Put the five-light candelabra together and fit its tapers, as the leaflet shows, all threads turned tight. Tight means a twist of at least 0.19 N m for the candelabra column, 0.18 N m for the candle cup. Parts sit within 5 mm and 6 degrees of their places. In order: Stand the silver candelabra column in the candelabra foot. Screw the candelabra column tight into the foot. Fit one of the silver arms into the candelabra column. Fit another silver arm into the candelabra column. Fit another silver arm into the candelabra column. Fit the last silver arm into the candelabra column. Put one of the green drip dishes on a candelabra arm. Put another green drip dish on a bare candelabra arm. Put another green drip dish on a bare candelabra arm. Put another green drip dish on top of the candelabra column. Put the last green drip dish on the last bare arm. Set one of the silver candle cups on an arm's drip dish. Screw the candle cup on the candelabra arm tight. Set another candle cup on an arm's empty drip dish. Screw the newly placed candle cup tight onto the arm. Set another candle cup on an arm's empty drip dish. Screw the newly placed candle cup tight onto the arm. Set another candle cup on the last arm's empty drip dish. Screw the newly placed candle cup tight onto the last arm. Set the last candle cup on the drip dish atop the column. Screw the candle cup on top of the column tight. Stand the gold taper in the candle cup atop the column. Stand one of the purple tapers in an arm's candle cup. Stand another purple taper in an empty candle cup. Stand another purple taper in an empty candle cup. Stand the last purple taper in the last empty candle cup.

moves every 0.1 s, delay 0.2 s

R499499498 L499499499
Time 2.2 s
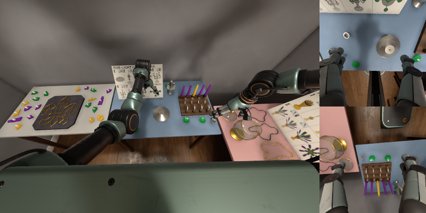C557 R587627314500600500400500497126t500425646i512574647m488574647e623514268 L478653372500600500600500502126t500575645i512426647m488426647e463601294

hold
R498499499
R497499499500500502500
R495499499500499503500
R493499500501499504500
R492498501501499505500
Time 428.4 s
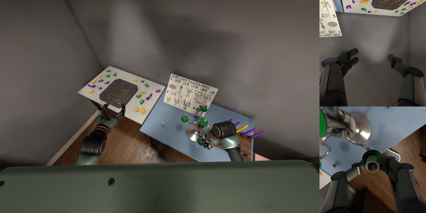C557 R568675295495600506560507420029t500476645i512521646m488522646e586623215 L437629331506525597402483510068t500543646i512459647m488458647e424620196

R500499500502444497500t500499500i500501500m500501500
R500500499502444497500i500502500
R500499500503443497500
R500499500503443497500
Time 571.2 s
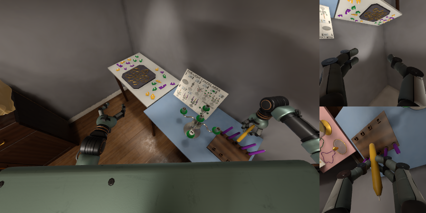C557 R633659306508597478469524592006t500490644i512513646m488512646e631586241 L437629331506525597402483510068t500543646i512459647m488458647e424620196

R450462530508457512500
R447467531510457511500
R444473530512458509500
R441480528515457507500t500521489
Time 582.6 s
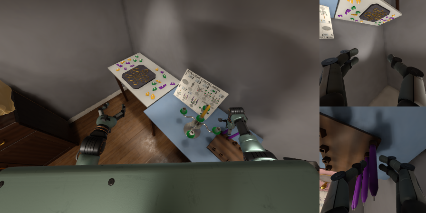C557 R633702323528595488538500593027t500478645i512522646m488522647e598620257 L437629331506525597402483510068t500543646i512459647m488458647e424620195

Rt500504501i500496501m500494500
R499498499t500505500i500496500m500494500
Rt500506500i500494500m500494500
R499499499t500506500i500494500m500494500
Rt500505500i500495500m500494500
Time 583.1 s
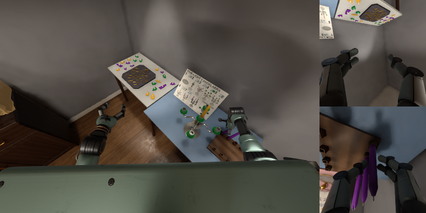C557 R633702323528595488538500593020t500481646i512519647m488517647e598620257 L437629331506525597402483510068t500543646i512459647m488458647e424620195

Ri500494500m500494500
Rt500500499i500494499m500499499
Rt500502499i500499499m500497499
Rt500512495i500494497m500491496
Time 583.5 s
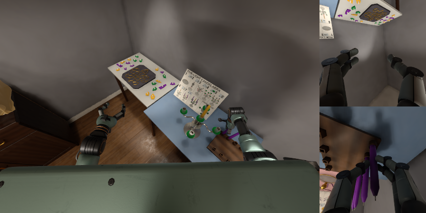C557 R633702323528595488538500593010t500485646i512514647m488512648e598620257 L437629331506525597402483510068t500543646i512459647m488458647e424620195

Rt500520491i500489495m500486494
Rt500520491i500487495m500485494
Rt500518492
Rt500517492m500484493
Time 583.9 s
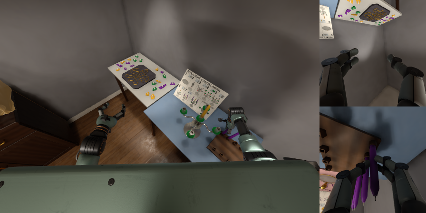C557 R633702323528595488538500593007t500487645i512512646m488511647e598620257 L437629331506525597402483510068t500543646i512459647m488458647e424620195

hold
hold
R499491499
R499483499
R500478498
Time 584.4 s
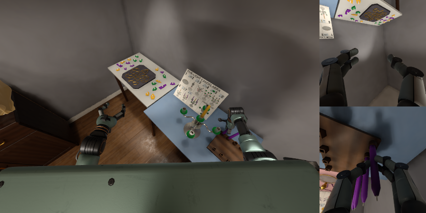C557 R633701323528595488538500593007t500488645i512512646m488511647e598620257 L437629331506525597402483510068t500543646i512459647m488458647e424620195

R499474499500497500500
R496465500497485503500
R492456503495471507500
R484449505493459510500t500518492i500486494m500483493
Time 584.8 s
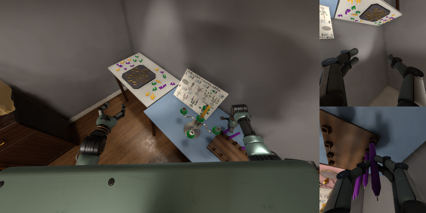C557 R633692323529595489534500594007t500488645i512512646m488511647e601619254 L437629331506525597402483510068t500543646i512459647m488458647e424620195

R477445507493451510500t500520490i500484493m500482492
R471444507495447510500t500522489i500483492m500480491
R468447506496446509500t500523488i500482491m500479490
R466450505497445508500
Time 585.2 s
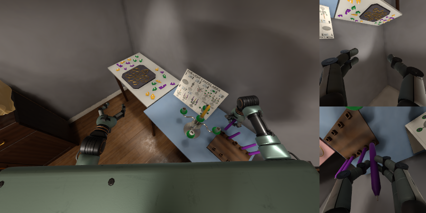C557 R625671326521598496473510596006t500488645i512512646m488511647e610613249 L437629331506525597402483510068t500543646i512459647m488458647e424620195

R466454503498446506500
R464457500499444505500
R462463496500446505500
R458470492502446505500
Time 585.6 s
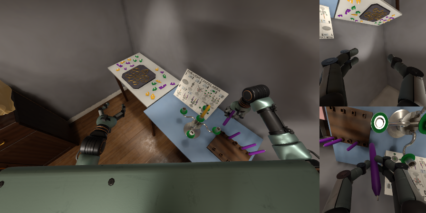C557 R611650328511599505412507547006t500488645i512512646m488511647e618605248 L437629331506525597402483510068t500543646i512459647m488458647e424620195

R452475487503445504500
R445484481504447504500
R440491478505450505500
R437498475506456506500
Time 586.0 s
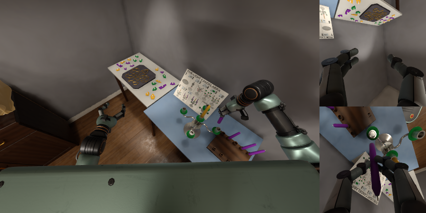C557 R592639324499599512405502470006t500488645i512512646m488511647e622600247 L437629331506525597402483510068t500543646i512459647m488458647e424620195

R437503474506462507500
R438507473506468508500
R444509475506474507500
R458509480506479505500
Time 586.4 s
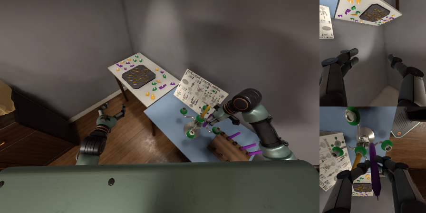C557 R566639314482597514439500421006t500488645i512512646m488511647e612612242 L437629331506525597402483510068t500543646i512459647m488458647e424620195

R473507487506483504500
R486505493504488502500
R493503496502493502500
R497501498501497501500
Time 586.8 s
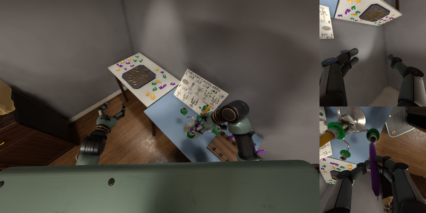C557 R551643307470594516464504407006t500488645i512512646m488511647e592625233 L437629331506525597402483510068t500543646i512459647m488458647e425620196

R498500499501498500500
hold
hold
hold
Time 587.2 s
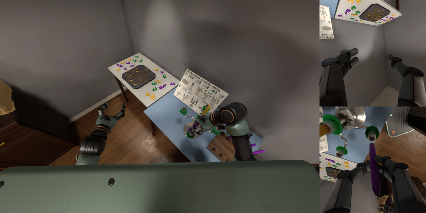C557 R548643307469594516469505405006t500488645i512512646m488511647e588626231 L437629331506525597402483510068t500543646i512459647m488458647e424620195

hold
hold
hold
R508501498498500499500
R515504497495500498500
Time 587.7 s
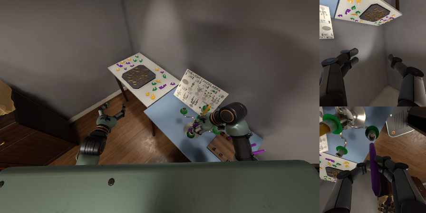C557 R549643307469594516469506405006t500488645i512512646m488511647e588627231 L437629331506525597402483510068t500543646i512459647m488458647e424620196

R514506498
R507506499498500500500
R502504499
hold
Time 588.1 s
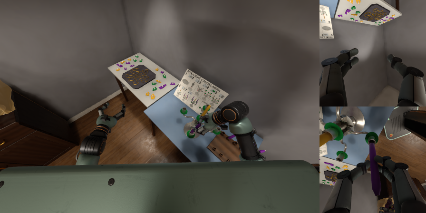C557 R553645306471595511469502405006t500488645i512512646m488511647e596623232 L437629331506525597402483510068t500543646i512459647m488458647e424620196

R500500498
hold
R500500499
hold
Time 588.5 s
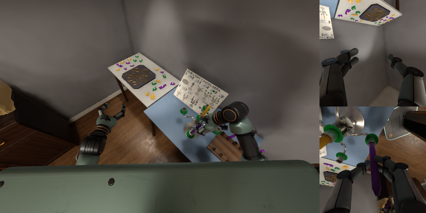C557 R554646306470595511469501405006t500488645i512512646m488511647e597623232 L437629331506525597402483510068t500543646i512459647m488458647e424620196

hold
hold
hold
R500500499499500499500
hold
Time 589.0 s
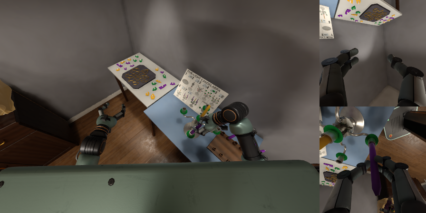C557 R554646306470595511469501405006t500488645i512512646m488511647e597623232 L437629331506525597402483510068t500543646i512459647m488458647e424620195

R500501500
R499502500
R499503500
R500503499
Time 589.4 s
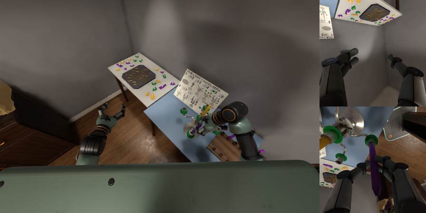C557 R554647306471595510469500405006t500488645i512512646m488511647e595623232 L437629331506525597402483510068t500543646i512459647m488458647e424620195

R500504499
R500505499
R500505500
R500505500
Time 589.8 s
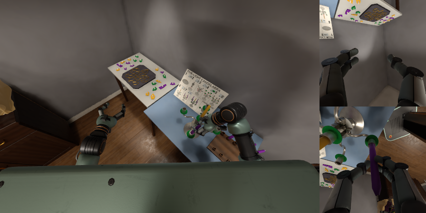C557 R554649306471595510469501405006t500488645i512512646m488511647e594624231 L437629331506525597402483510068t500543646i512459647m488458647e424620196

R500505500
R500505499
R500505499
R500505500
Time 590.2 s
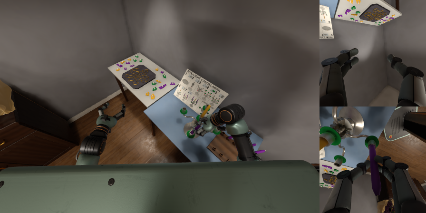C557 R554651306471595510469500405006t500488645i512512646m488511647e592625230 L437629331506525597402483510068t500543646i512459647m488458647e424620195

R500504500
hold
R500499499
hold
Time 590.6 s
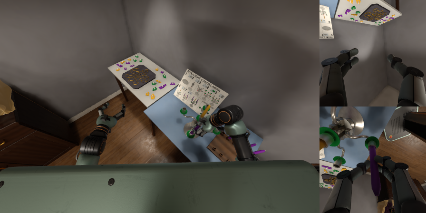C557 R554653307471595510469501405006t500488645i512512646m488511647e591625229 L437629331506525597402483510068t500543646i512459647m488458647e424620196

hold
hold
hold
hold
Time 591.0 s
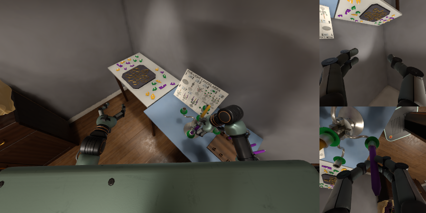C557 R554653306471595510469500405006t500488645i512512646m488511647e591625229 L437629331506525597402483510068t500543646i512459647m488458647e424620195

Rt500514494i500488495m500487494
Rt500502499i500498499m500498499
Rt500499500i500501500m500501500
Rt500498500i500503500m500502500
Rt500497500i500504500m500503500
Rt500494500i500506500m500507500
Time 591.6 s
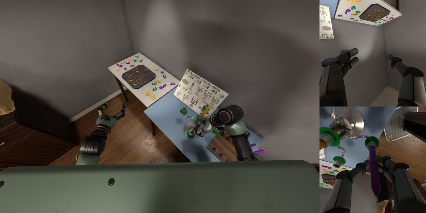C557 R554653306471595510469501405010t500486646i512513647m488513647e591625229 L437629331506525597402483510068t500543646i512459647m488458647e424620196

Rt500491500i500509500m500511499
Rt500494500i500506500m500507499
hold
hold
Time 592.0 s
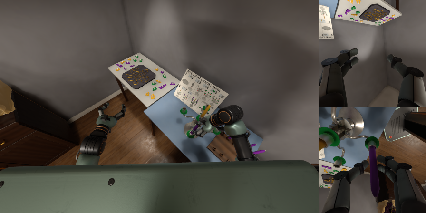C557 R554653306471595510469501405021t500480646i512519646m488519647e591625229 L437629331506525597402483510068t500543646i512459647m488458647e424620196

hold
hold
R506496497
R513492495
R520489494
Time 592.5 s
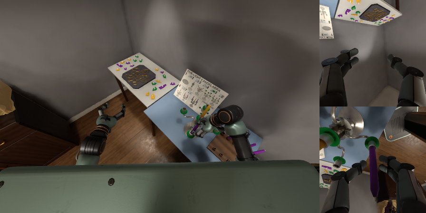C557 R554652306471595510469500405027t500477646i512522647m488522646e594624229 L437629331506525597402483510068t500543646i512459647m488458647e424620195

R521488493
R520488493
R517490493500501500500
R513491494498504500500
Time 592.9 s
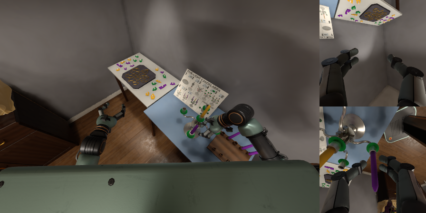C557 R561649304471595510469501405028t500477646i512522647m488522646e611612230 L437629331506525597402483510068t500543646i512459647m488458647e424620196

R510494496496510500500
R516501497490523497500
R525507497483536494500
R537512497479545489500
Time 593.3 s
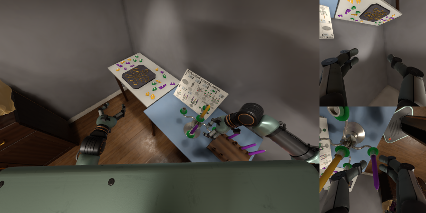C557 R568646302473596509459497409028t500477646i512522647m488522646e630590233 L437629331506525597402483510068t500543646i512459647m488458647e424620196

R546515496479549486500
R550516496482551484500
R552517497485552482500
R550516498490552482500
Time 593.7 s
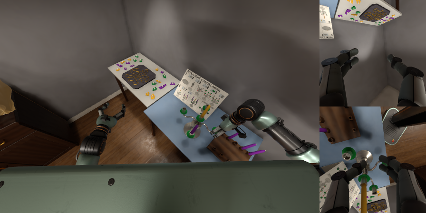C557 R584651301489599493411487456028t500477646i512522647m488522646e628593235 L437629331506525597402483510068t500543646i512459647m488458647e424620196

R548516497493553482500
R549516496496553482500
R551517496499554482500
R551516495502553483500
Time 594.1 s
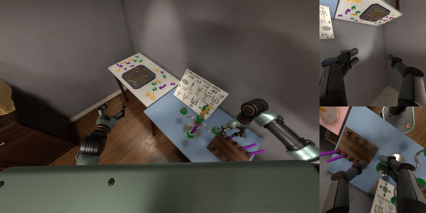C557 R606659300504598480406510532028t500477646i512522647m488522646e627594236 L437629331506525597402483510068t500543646i512459647m488458647e424620195

R551516495503553484500
R552516493504555484500
R551516493505554484500
R548514493505553485500
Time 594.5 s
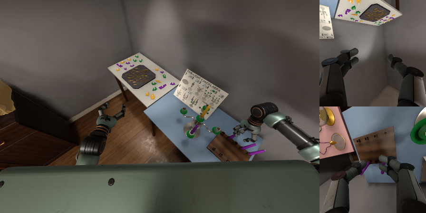C557 R628666298510597476460526588028t500477646i512522647m488522646e631588236 L437629331506525597402483510068t500543646i512459647m488458647e424620196

R546514492506553485500
R543512492506553484500
R540512493506553483500
R529509495505544486500
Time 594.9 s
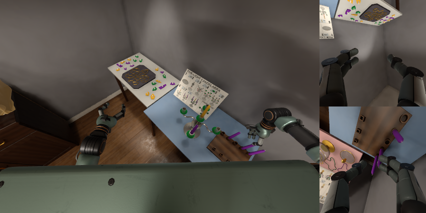C557 R649673295511596474538520590028t500477646i512522647m488522646e631587237 L437629331506525597402483510068t500543646i512459647m488458647e424620195

R517505496503532489500
R508501497502521492500
R504500499501512495500
R501499499501506498500
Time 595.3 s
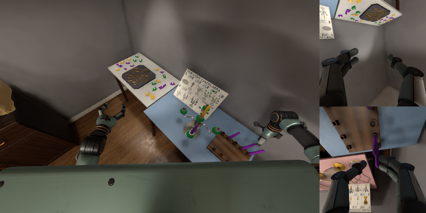C557 R660677293513595472584504553028t500477646i512522647m488522646e629591239 L437629331506525597402483510068t500543646i512459647m488458647e424620195

R500499499501503499500
hold
hold
hold
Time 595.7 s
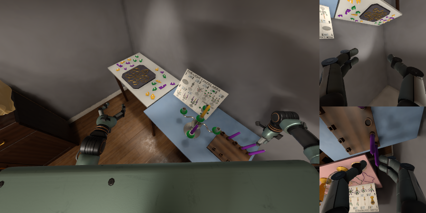C557 R661677293514595473589500546028t500477646i512522647m488522646e629591239 L437629331506525597402483510068t500543646i512459647m488458647e424620196

hold
hold
R498499499
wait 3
R499512500500505500500
R498526500500509499500
R497531500500507499500
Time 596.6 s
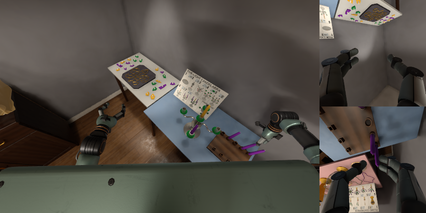C557 R661677293514595473589500546028t500477646i512522647m488522646e629591239 L437629331506525597402483510068t500543646i512459647m488458647e424620196

R499527500
R499524500
R499522499
R499522499
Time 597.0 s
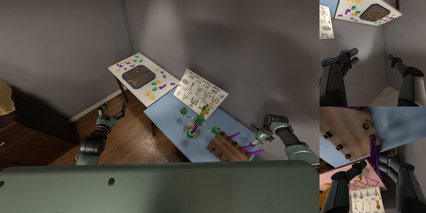C557 R661690293512595471592500538028t500477646i512522647m488522646e622601244 L437629331506525597402483510068t500543646i512459647m488458647e424620195

R499521499500500500500
R499515500
R499510500
R499504499
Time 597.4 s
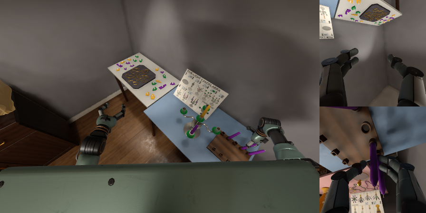C557 R661700293511595471592501538028t500477646i512522647m488522646e615608251 L437629331506525597402483510068t500543646i512459647m488458647e424620195

R499502498
hold
hold
hold
